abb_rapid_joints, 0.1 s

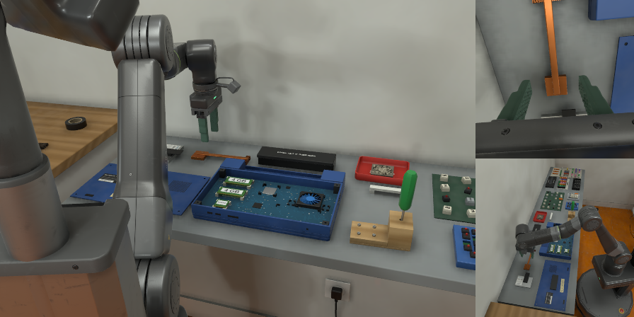R joints 1 45 55 0 80 108, 674 -79 904, 0 0 -100, -94 33 0, 61. Torso joints 326. Base. Camera -486 -192 1438, 88 3 -47, 0 -100 -5
MoveAbsJ [1.3,45.2,55.4,0.0,79.5,108.1], vmax, fine, tool0;
g_MoveTo 60.6;
Set_torso [325.6];
Set_base [0.0,0.0,0.0];

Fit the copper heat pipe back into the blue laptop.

MoveAbsJ [1.7,46.0,56.8,0.0,77.3,107.5], vmax, fine, tool0;
g_MoveTo 58.9;
Set_base [0.0,-0.1,0.0];
